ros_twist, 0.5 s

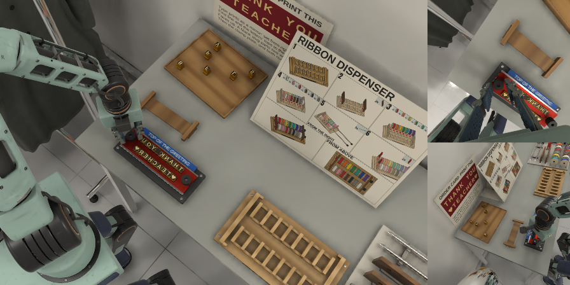R 296 196 61, 1 0 -100, 93 -37 1, 34. Camera 171 -299 1129, 25 30 -92, 81 -59 3

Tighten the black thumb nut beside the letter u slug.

twist: {linear: {x: 0.000, y: -0.001, z: 0.001}, angular: {x: -0.02, y: 0.00, z: 2.18}}
gripper: {position: 0.034}
